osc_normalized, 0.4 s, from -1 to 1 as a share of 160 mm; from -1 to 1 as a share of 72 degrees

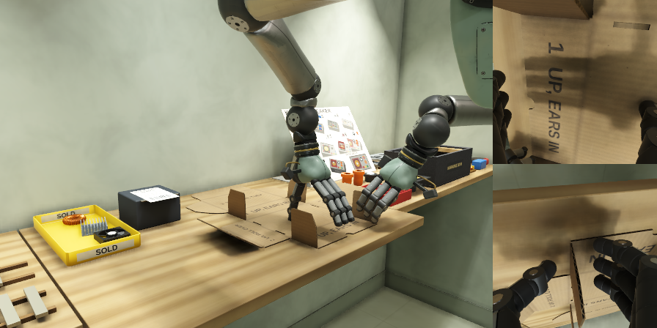R 384 -134 32, 42 22 -88, -12 97 19, 39, tips 0 -29 145, 23 28 146, 0 28 146, -23 28 146. L 442 16 33, -22 0 -98, 97 3 -22, 126, tips 0 79 143, 23 -78 145, 0 -78 145, -23 -78 145. Base. Camera -105 673 321, 76 -62 -19, -63 -78 0

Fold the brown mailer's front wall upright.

[0.006, -0.001, -0.004, 0.000, 0.000, 0.000, 0.56, 0.000, 0.057, 0.000, 0.000, 0.000, 0.000, 0.000, -0.064, 0.000, 0.000, 0.000, 0.000, 0.008, -0.002, -0.002, 0.000, 0.000, 0.000, -1.00, 0.000, 0.000, 0.000, 0.000, 0.000, 0.000, 0.000, 0.000, 0.000, 0.000, 0.000, 0.000, -0.002, 0.000, 0.000]
